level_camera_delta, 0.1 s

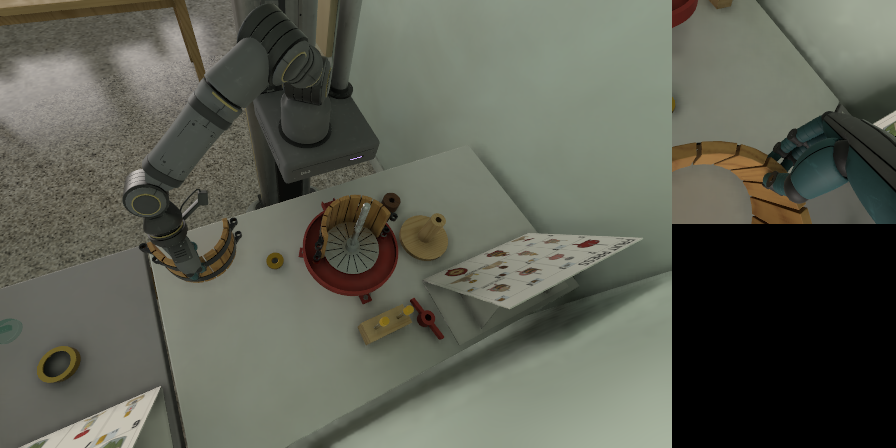R -231 668 242, -11 96 25, 39 27 -88, 7, tips 13 27 104, 21 47 106, 5 47 105. Base. Camera 832, 10 88 47, 99 -11 0

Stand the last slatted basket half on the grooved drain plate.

R524447481501500500493t502521491i497489496m500491496 B500500500
